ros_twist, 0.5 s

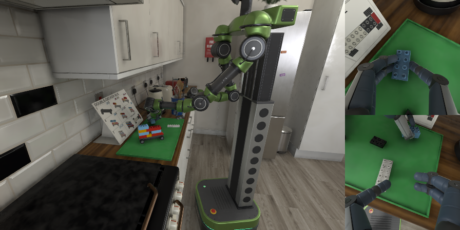R 428 -138 975, 67 -3 -74, 16 -97 18, 43, tips 0 -31 130, 12 30 131, -12 29 131. L 611 -152 950, 28 -59 -76, -95 -29 -12, 23, tips 0 20 144, 12 -19 145, -12 -22 147. Base. Camera 557 1092 1460, -8 -93 -35, -100 9 0

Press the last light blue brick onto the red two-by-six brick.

right_twist: {linear: {x: -0.001, y: 0.001, z: 0.000}, angular: {x: 0.00, y: 0.00, z: 0.00}}
right_gripper: {position: 0.044}
right_thumb: {thumb_x: 0.000, thumb_y: 0.000, thumb_z: 0.000}
right_index: {index_x: 0.000, index_y: 0.000, index_z: 0.000}
right_middle: {middle_x: 0.000, middle_y: 0.000, middle_z: 0.000}
left_twist: {linear: {x: -0.011, y: 0.113, z: 0.063}, angular: {x: -0.02, y: -0.05, z: 0.72}}
left_gripper: {position: 0.008}
left_thumb: {thumb_x: 0.000, thumb_y: 0.000, thumb_z: 0.000}
left_index: {index_x: 0.000, index_y: 0.000, index_z: 0.000}
left_middle: {middle_x: 0.000, middle_y: 0.000, middle_z: 0.000}
cmd_vel: {linear: {x: 0.000, y: 0.000}, angular: {z: 0.000}}
